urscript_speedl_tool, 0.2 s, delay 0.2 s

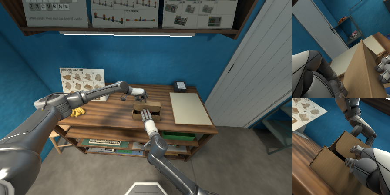R -3 651 391, -16 81 56, -23 -58 78, 39, tips 30 105 101, 29 155 104, 6 165 111, -19 156 106. L -13 564 553, 34 94 7, -92 35 -17, 0, tips 22 -47 87, 18 -55 135, 7 -47 81, -11 -43 72. Base. Head 1 43. Camera 1505, 0 69 73, 100 0 0

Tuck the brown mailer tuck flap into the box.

speedl(in_tool([-0.001, -0.016, 0.013, 0.00, 0.00, 0.00]), a=5) # right
rq_move(161) # right
set_thumb([0.000, 0.000, 0.000]) # right
set_index([0.000, 0.000, 0.000]) # right
set_middle([-0.005, 0.002, -0.003]) # right
set_ring([-0.001, 0.003, -0.008]) # right
speedl(in_tool([0.008, -0.001, 0.009, -0.02, 0.01, 0.03]), a=5) # left
rq_move(255) # left
set_thumb([0.000, 0.000, 0.000]) # left
set_index([0.002, 0.012, -0.005]) # left
set_middle([0.000, 0.000, 0.000]) # left
set_ring([0.000, 0.000, 0.000]) # left
set_base([0.000, 0.000, 0.00])
set_head([0.00, 0.00])
